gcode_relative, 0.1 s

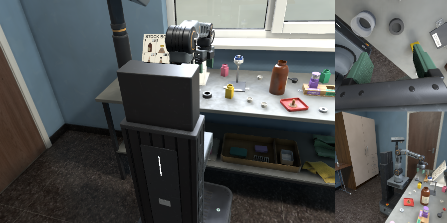R 405 -10 178, 1 -1 -100, 90 -43 1, 76. Base. Camera -761 -269 682, 78 32 -54, 34 -94 -7

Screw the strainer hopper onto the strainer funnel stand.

G91 G1 X-7.2 Y7.6 Z-7.2 A0.0 B0.4 C3.9 S76.3
